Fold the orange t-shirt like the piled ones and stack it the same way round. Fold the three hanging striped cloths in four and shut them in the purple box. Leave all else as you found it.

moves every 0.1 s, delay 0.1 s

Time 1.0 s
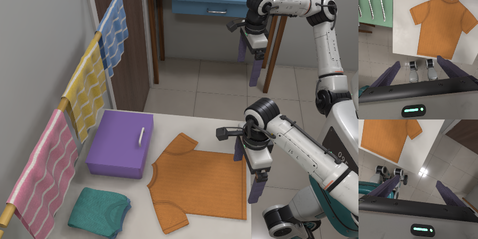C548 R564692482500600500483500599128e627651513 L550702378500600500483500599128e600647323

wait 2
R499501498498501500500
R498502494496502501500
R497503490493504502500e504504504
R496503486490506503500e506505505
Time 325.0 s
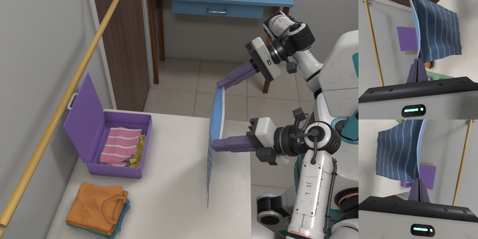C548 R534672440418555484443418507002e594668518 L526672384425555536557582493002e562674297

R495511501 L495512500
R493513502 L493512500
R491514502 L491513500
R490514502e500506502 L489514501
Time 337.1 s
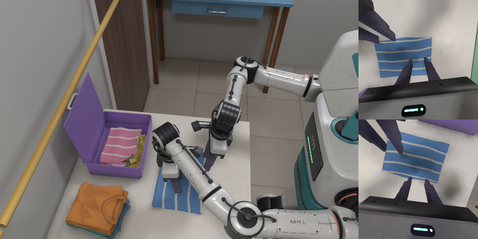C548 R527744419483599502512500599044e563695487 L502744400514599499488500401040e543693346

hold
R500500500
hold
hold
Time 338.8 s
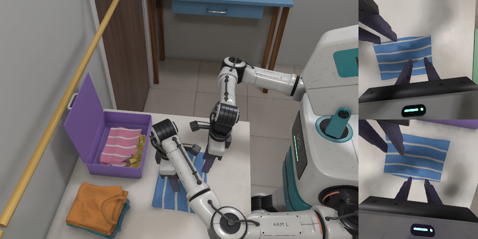C548 R527744419483598502513500599044e550696490 L502744400513599498487500401040e530695338

R515500498 L516500498 B516500500
R515500498 L516500498 B516500500
R515500498 L515500498e501498491 B515500500
R515500498 L515500498 B515500501
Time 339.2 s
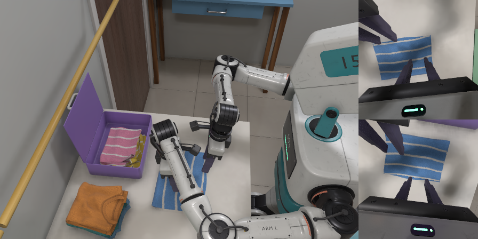C548 R527744419483598502513500599044e544694491 L502744400513599498487500401040e523696335

R515500498 L514499498 B515500501
R514501498 L513501498 B514500500
R512500498 L513500498 B512500500
R511499498 L512499499 B511500500
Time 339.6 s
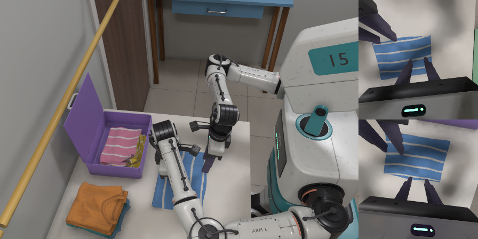C548 R527745419483598502513500599044e537694491 L502744400513599498487500401040e518696332

R510500499 L510500498 B510500500
R509500499 L508500499 B509500500
R507500499 L507500499 B507500500
R505500500 L506500499 B505500500
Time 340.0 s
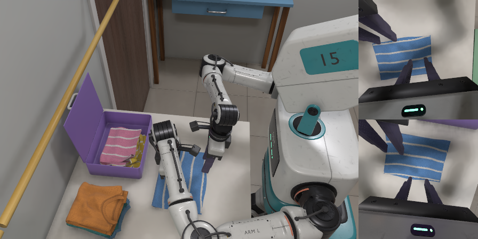C548 R527744419483598502513500599044e533694491 L502744400513599498487500401040e514697331

R504500500 B503500500
L502500500 B502500500
hold
hold
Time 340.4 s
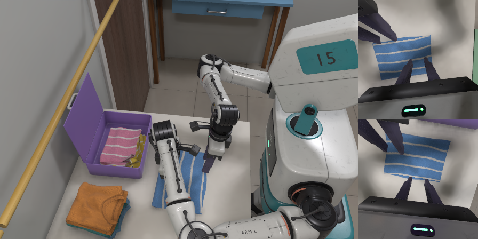C548 R527744419483598502513500599044e532694491 L502744400514599498487500401040e513697331

hold
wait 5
R500503497500500501500e499497497 L492502506500501501500e500494506
R499505494500501502500e499493494 L484504513500501502495e499488511
R498507493500501503500e499492493 L482505516501501502500e498486515
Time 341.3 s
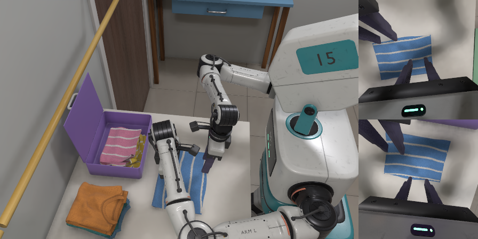C548 R526745418482598502513500599044e532692490 L499745401513599498486500401040e513694334

R499508493500501503500e499493493 L484507517501502502500e499488514
R499509493500501502500e499493494 L485509520501501503500
R499510495501501502500e499493494 L485511522500500503500
R499510496501501502500 L488513522500500503500
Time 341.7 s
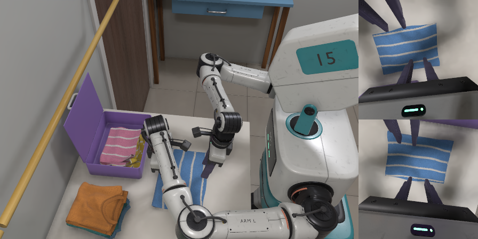C548 R526749415478598503515500599044e531689487 L492748410510600499485500401035e512692343

R500510496500500502500 L490513520501500503500
R500512496500500502500 L492513515501500503500
R500515497500500502500 L494514510
R500515498 L496514506501500502500
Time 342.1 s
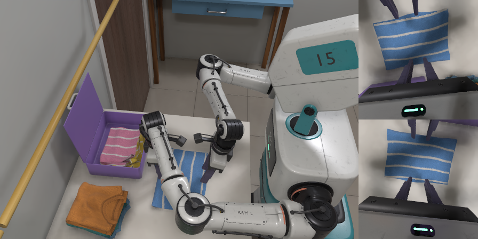C548 R526754414475597504515500599044e530691485 L488754417506600499484500401035e512695349

R500514499500500501500 L498513504
R500511499 L499510502
R500509499 L500508501500500501500
R499507500 L500507500
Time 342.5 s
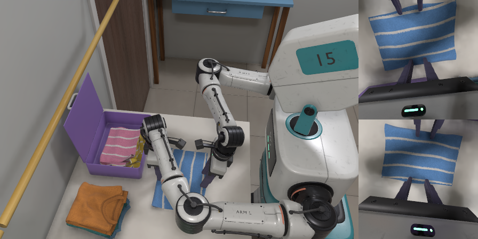C548 R526760413474596504515500599044e530694484 L487760419505600499485500401035e512697350

R500505500 L499506499
hold
L500501500
R500504501500500499493
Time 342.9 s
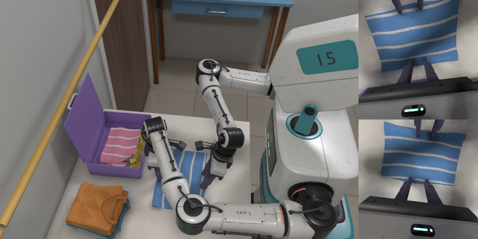C548 R525761413473596504515500599044e530695484 L487761419504600499485500401035e512698349

hold
R500503501501500500500
hold
R500503501501500500492 L500501500500500499496
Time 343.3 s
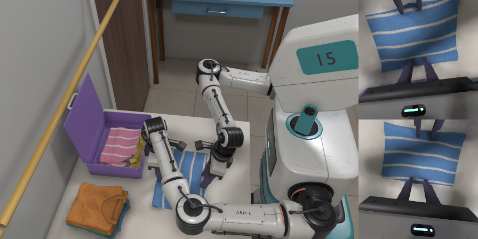C548 R525761413473596503515501599037e530695484 L487761419504600499485500401035e512698349

hold
R500503501501500499500 L500501500500500500500
hold
hold
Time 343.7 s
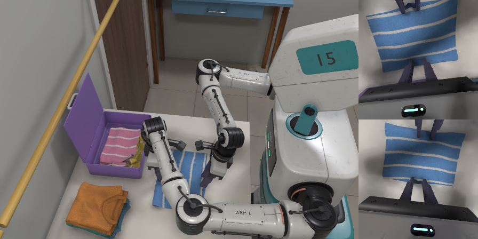C548 R525761413473596503515501599029e530695484 L487761419504600499485500401031e512698349

R500503501501500500494 L500501500500500500493
hold
hold
R500504502501500499494 L500501500500500500494
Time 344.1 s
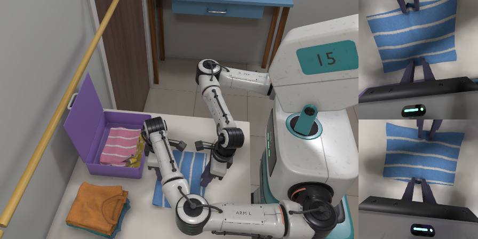C548 R525761413473596503515501599023e530695484 L487761419504600499485500401024e512698349

hold
hold
R500504502501500500494 L499501500500500499494
hold
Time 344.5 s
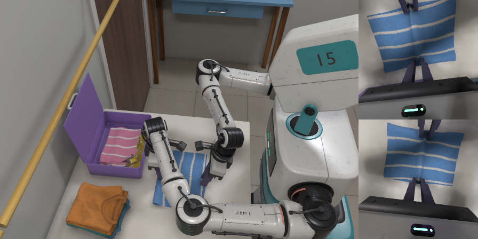C548 R525761413473596503515501599011e530695484 L487761419504600499485500401012e512698349

L500501500500500500500
hold
R501504502501500499494 L500501500500500500494
R501504502501500499494 L500501501500500500494
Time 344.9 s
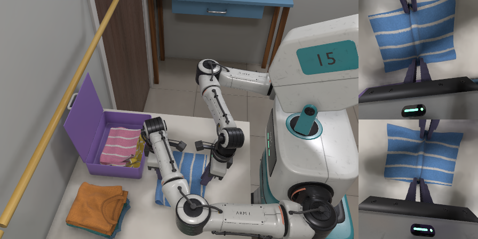C548 R525761413473596504515501599004e530695484 L487761419504600500485500401006e512698349

R500503501
hold
hold
hold
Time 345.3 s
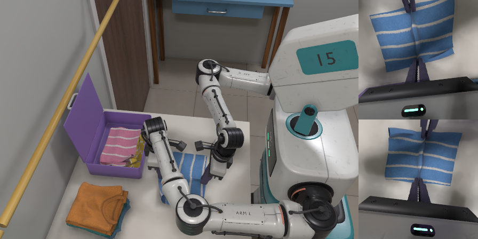C548 R525761413474596504515500599004e530695484 L487761419504600500485500401006e512698349

hold
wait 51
R500499501 L499496500
R500494501 L499491500
R500489500 L500488500
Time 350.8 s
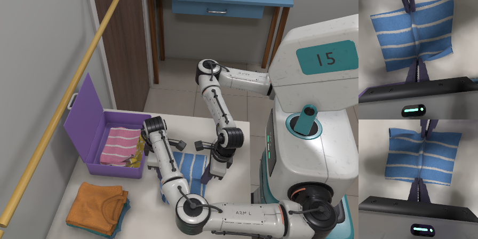C548 R525760413474596504515500599003e530694484 L487760419504600500485500401006e512697349

R500486500 L500487499e500490501
R500486500500500499500 L500486500500500499500e500489503
R500486500 L499486500
R500485501 L499485500500500500495
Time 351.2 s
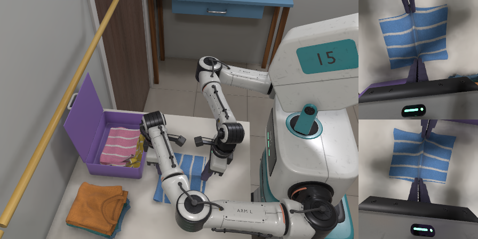C548 R525754413475597504515500599003e530690484 L487753419505600500485501401003e512693350

R501483501 L500483499
R500480501500499500500 L500481500500499500500
R500479501 L500480499500498500500
R500479502500498501500e505481503 L500479499500498501500
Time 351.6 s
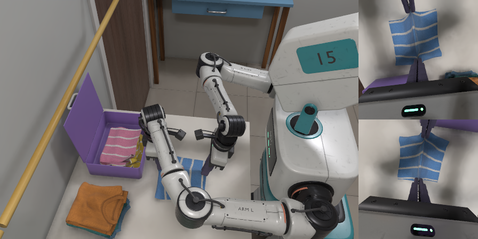C548 R526745414475597504514500599003e531686485 L487745419505600500486500401002e512689350

R500480502500497501500e507475504 L499479499500497501500
R500481502501497501500e506479504 L499480498500497501500
R500482503500497501500 L500482498500497501500
R500483504500496501500 L500483498500495501500
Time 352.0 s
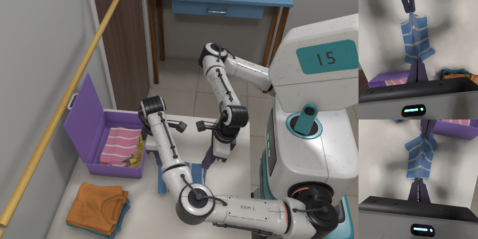C548 R525736414473596503510500600003e534678487 L487736418503600500490500400002e513685350

R500484506501494501500 L499484498500493501500
R499485509501492501500 L498485497500492502500e502489498
R499486511501490502500 L499486497501490502500e502489495
R499489512502489503500 L499488498502489502500e502492493
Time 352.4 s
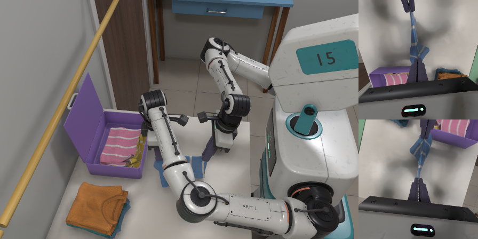C548 R525729418470595500497499600003e536675492 L487729417501600501503501400002e514680349

R498491512502488503500 L499491498502489503500
R497493514502488503500 L499494498501488503500
R497495515502488503500 L500495498502488503500
R496496515503488503500 L500496499502488503500
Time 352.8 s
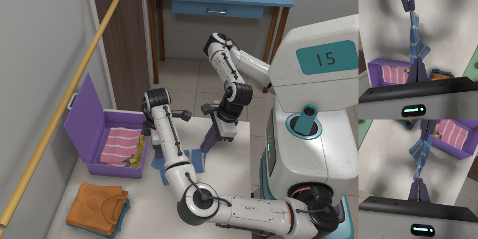C548 R524726424466594497479496598003e539676500 L487726416496600504521505402002e514679346

R496496516503488504500 L500497500503487504500
R495497518503487504500 L500497500503486504500
R494498518504487504500 L501497501503486504500
R493498518504487504500 L501498501504487504500
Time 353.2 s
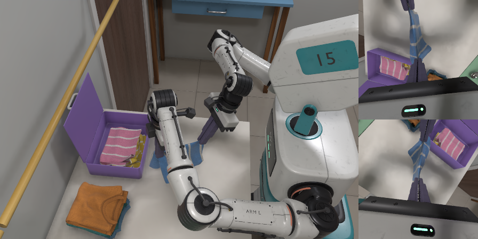C548 R522725432461592494460489591003e544679509 L487724416489599507540511409002e515678342

R493498518504486504500 L501498501504487504500
R493499518505486504500 L502498502504486505500
R492499518505487505500 L502499502504486505500e502495493
R491499518505487505500 L503500502505487504500
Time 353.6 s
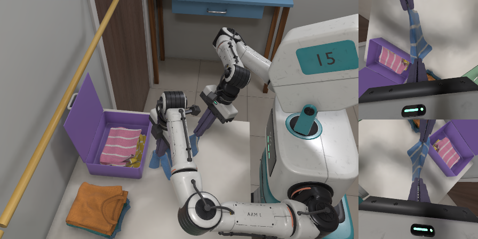C548 R518724440456590491443480580003e550683518 L488724417480597510557520420002e515677339

R491500518505487504500 L503501503505487505500
R490501517506487505500 L503501504505487505500
R490501517507487505500 L503500504506487505500
R489501517507487505500 L504500505506487505500
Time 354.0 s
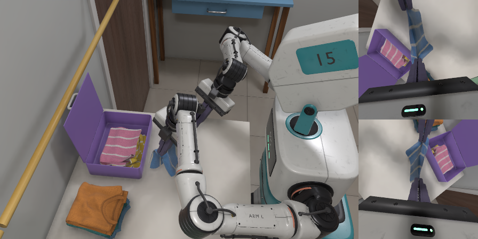C548 R514724448452587490430469564003e558687526 L489724419470594513570531435002e516676337

R489500517507487505500 L504501506506487505500
R489500517507488505500 L504501506506487505500
R488501515507489505500 L504501506507488505500
R488501514506489505500 L503502506507489505500
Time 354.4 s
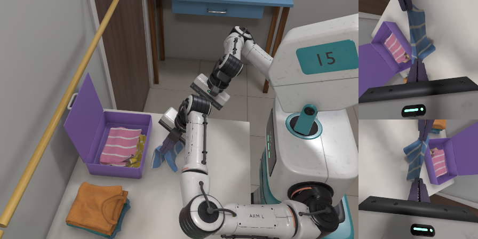C548 R508725456447584489422456544003e564691531 L491724422458589516578544456002e516675337

R488502513506490505500 L502502505506490505500e501496502
R488502512506491505500 L502502506506490504500
R488502511507491505500 L501502506506490505500
R488503510507490506500 L501503506507491505500
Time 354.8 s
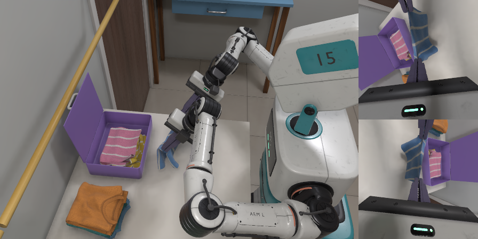C548 R504725461443581489420448530003e569693534 L491725424450585517580552471002e516674338

R488503510507491506500 L501503506507491505500
R488503509506492505500 L501504506506492505500
R487503508505493504500 L499504505505493505500
R488503507504495504500 L496503504504495504500
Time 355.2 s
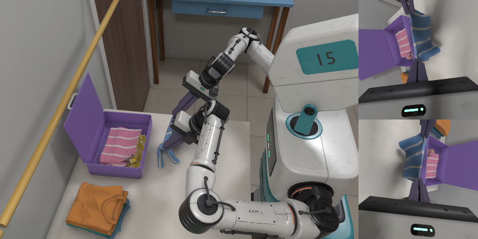C548 R498727465438578489421440514003e573696536 L492727427442579518578561486002e515675341

R489503504503497503500 L494503503503497503500
R488504503502499502500 L491503502
R487504502501500502500 L488503502
R487503502 L486503502500500501500
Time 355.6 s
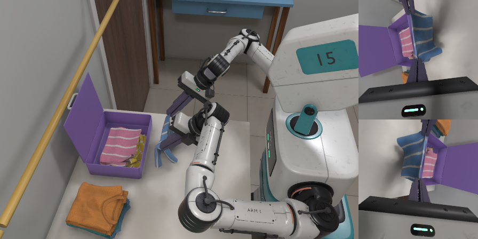C548 R493728466436576489423437510003e572697536 L488728428439577518577563490002e515677342

R485502502 L485503502
R484503502500500501500 L484503502
R484503502 L483503502501500501500
R484502502 L483502502
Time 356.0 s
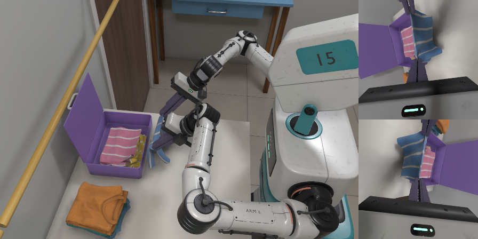C548 R486730467435575489424436510003e570698535 L481730429438576519576564490002e514679342

R484501502 L483501501
R483501502 L483501502
R482502502 L483501502e500500502
R482502503 L482502502
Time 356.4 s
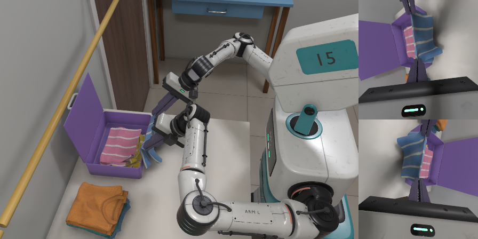C548 R478730468435576489424436510003e566699533 L473730430438576519576564490002e514680342

R482501503 L482501502
R482502502 L482502502
R482503502 L481503502500500501500
R481504503500500501500 L481504503
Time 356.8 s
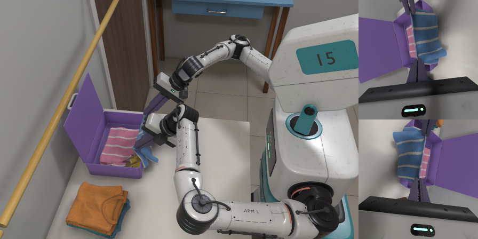C548 R470732469435576489424436510003e562700530 L465731431438576519576564490002e513682343

R481505503500500502500 L481505502500500501500
R482505502 L482506502500500502500
R483505502 L483505502
R483506502 L483505502
